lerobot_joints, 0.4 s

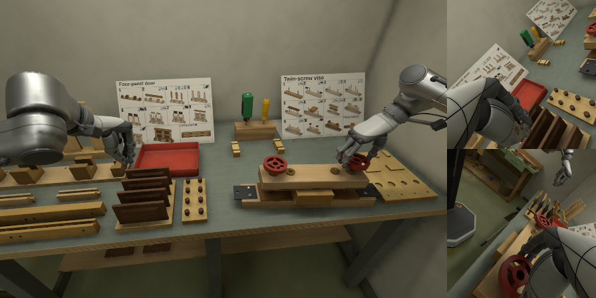R joints 62 70 -50 75 122 -88 -79, 642 -423 978, 2 0 -100, -12 99 0, 69, tips 12 8 134, 26 93 136, 7 93 136, -11 44 71. L joints 59 78 -50 135 65 -70 55, 574 239 1053, 0 0 -100, -94 34 0, 0, tips 18 -45 134, 26 -55 135, 6 -53 135, -11 -45 65. Torso joints 699. Base. Head -1 37. Camera 143 -3 1412, 79 -2 -61, -2 -100 0
{"right_j1.pos": 61.7, "right_j2.pos": 70.2, "right_j3.pos": -50.0, "right_j4.pos": 75.2, "right_j5.pos": 122.0, "right_j6.pos": -88.3, "right_j7.pos": -79.0, "right_grip.pos": 66, "right_thumb_x.pos": 11.6, "right_thumb_y.pos": 8.2, "right_thumb_z.pos": 134.1, "right_index_x.pos": 25.8, "right_index_y.pos": 93.3, "right_index_z.pos": 135.6, "right_middle_x.pos": 6.5, "right_middle_y.pos": 92.8, "right_middle_z.pos": 135.7, "right_ring_x.pos": -10.6, "right_ring_y.pos": 43.7, "right_ring_z.pos": 70.9, "left_j1.pos": 59.4, "left_j2.pos": 78.0, "left_j3.pos": -50.2, "left_j4.pos": 135.1, "left_j5.pos": 64.8, "left_j6.pos": -69.7, "left_j7.pos": 54.8, "left_grip.pos": 0, "left_thumb_x.pos": 17.6, "left_thumb_y.pos": -44.8, "left_thumb_z.pos": 133.6, "left_index_x.pos": 25.7, "left_index_y.pos": -55.2, "left_index_z.pos": 135.3, "left_middle_x.pos": 6.2, "left_middle_y.pos": -53.1, "left_middle_z.pos": 134.8, "left_ring_x.pos": -11.0, "left_ring_y.pos": -44.8, "left_ring_z.pos": 65.3, "t1.pos": 699.4, "forward.pos": 0.0, "left.pos": 0.0, "turn_left.pos": 0.0, "pan.pos": -1.3, "tilt.pos": 37.2}

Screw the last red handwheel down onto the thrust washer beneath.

{"right_j1.pos": 62.9, "right_j2.pos": 68.1, "right_j3.pos": -49.9, "right_j4.pos": 72.1, "right_j5.pos": 121.9, "right_j6.pos": -92.9, "right_j7.pos": -83.1, "right_grip.pos": 49, "right_thumb_x.pos": 11.7, "right_thumb_y.pos": 17.6, "right_thumb_z.pos": 134.0, "right_index_x.pos": 25.7, "right_index_y.pos": 89.7, "right_index_z.pos": 135.6, "right_middle_x.pos": 6.4, "right_middle_y.pos": 87.8, "right_middle_z.pos": 134.8, "right_ring_x.pos": -10.6, "right_ring_y.pos": 43.7, "right_ring_z.pos": 68.4, "left_j1.pos": 59.3, "left_j2.pos": 78.1, "left_j3.pos": -50.2, "left_j4.pos": 135.2, "left_j5.pos": 64.8, "left_j6.pos": -69.6, "left_j7.pos": 54.8, "left_grip.pos": 0, "left_thumb_x.pos": 18.0, "left_thumb_y.pos": -47.7, "left_thumb_z.pos": 132.6, "left_index_x.pos": 25.1, "left_index_y.pos": -53.4, "left_index_z.pos": 134.4, "left_middle_x.pos": 6.1, "left_middle_y.pos": -53.2, "left_middle_z.pos": 134.3, "left_ring_x.pos": -11.0, "left_ring_y.pos": -45.1, "left_ring_z.pos": 65.3, "t1.pos": 699.5, "forward.pos": -0.1, "left.pos": 0.0, "turn_left.pos": 0.0, "pan.pos": -1.4, "tilt.pos": 37.2}
